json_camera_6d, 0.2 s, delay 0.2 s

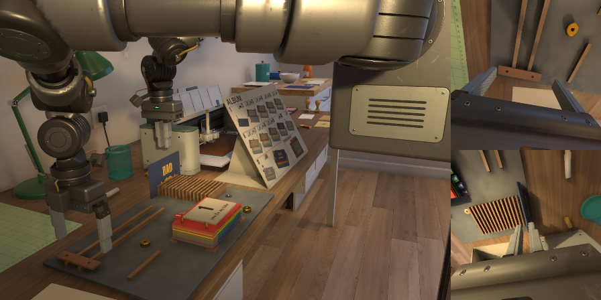R -173 -21 1017, 3 96 29, -90 -10 42, 13. L -276 171 689, 3 96 29, 90 10 -43, 110. Base. Camera 422, -2 -96 -29
{"right": {"position": [-0.173, -0.021, 1.017], "rotation": [-0.435, 0.271, -0.859, -0.900, -0.102, 0.424], "gripper": 0.013}, "left": {"position": [-0.276, 0.171, 0.689], "rotation": [0.441, -0.272, 0.855, 0.897, 0.102, -0.430], "gripper": 0.110}, "base": [0.000, 0.000, 0.000]}

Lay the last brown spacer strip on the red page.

{"right": {"position": [-0.173, -0.020, 1.017], "rotation": [-0.435, 0.272, -0.858, -0.900, -0.105, 0.423], "gripper": 0.013}, "left": {"position": [-0.290, 0.183, 0.688], "rotation": [0.440, -0.271, 0.856, 0.898, 0.108, -0.427], "gripper": 0.110}, "base": [0.000, 0.000, 0.000]}
